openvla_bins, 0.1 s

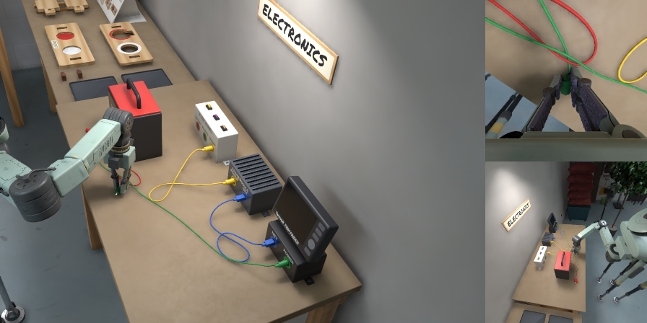R -393 77 1562, -12 80 59, 97 23 -11, 15. Base. Camera 1146, 10 -75 -66

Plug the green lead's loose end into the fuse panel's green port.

137 133 115 128 122 125 1 128 128 128
